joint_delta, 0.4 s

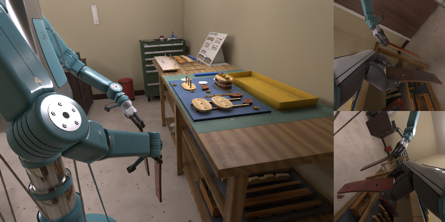R joints 21 33 -58 70 112 -26 -119, 399 -129 791, 41 19 -89, 2 98 22, 39, tips 16 20 124, 20 79 125, 4 70 125. L joints 20 33 -58 71 114 -22 -119, 400 129 792, 43 -19 -89, -7 97 -24, 37, tips 15 -19 124, 22 -78 125, 5 -65 122. Torso joints 458. Base. Camera 207 -735 1266, 33 85 -41, 92 -39 -5

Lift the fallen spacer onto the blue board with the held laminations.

R475437557396530460386485t504530491i500472493m500499500 L471434567395528452382485t506471492i498526493m499500500 B500500500
